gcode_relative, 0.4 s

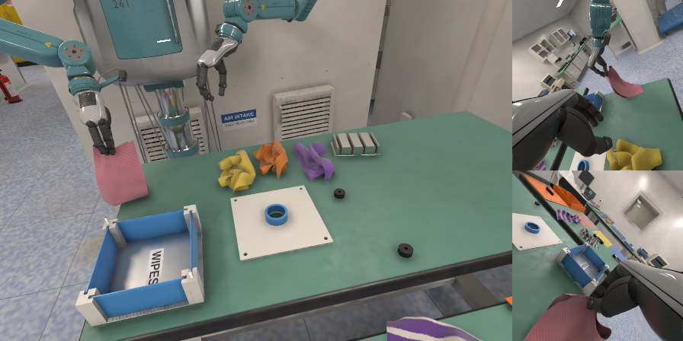R 457 -93 181, 9 2 -100, 98 16 10, 0, tips 15 39 124, 17 51 126, 4 45 125. L 344 175 243, 6 -6 -100, -65 75 -8, 32, tips 15 -23 124, 21 -70 125, 4 -70 125. Base. Camera 1102 175 503, -81 10 -57, 18 98 -8

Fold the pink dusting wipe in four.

T1 G91 G1 X28.6 Y0.1 Z-22.1 A0.1 B-1.3 C-3.9 S0.4
T2 G91 G1 X0.0 Y0.0 Z0.0 A0.0 B0.0 C0.0 S31.5
